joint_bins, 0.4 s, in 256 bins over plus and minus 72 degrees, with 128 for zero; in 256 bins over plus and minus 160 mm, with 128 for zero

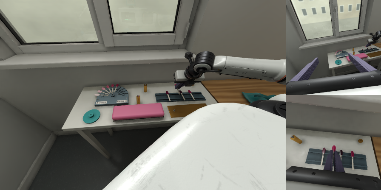R joints 84 109 -89 133 -119 72 67, 350 -518 85, 40 -31 -87, -61 -79 0, 6. L joints 25 51 48 144 -71 94 17, 327 237 367, 70 -64 -32, -67 -74 2, 128. Torso joints 280. Base. Head -40 45. Camera 132 -52 472, 55 -45 -71, -64 -77 0

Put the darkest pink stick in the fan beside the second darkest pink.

129 92 137 121 128 155 158 0 128 128 128 128 128 128 128 255 128 128 128 128 128 128
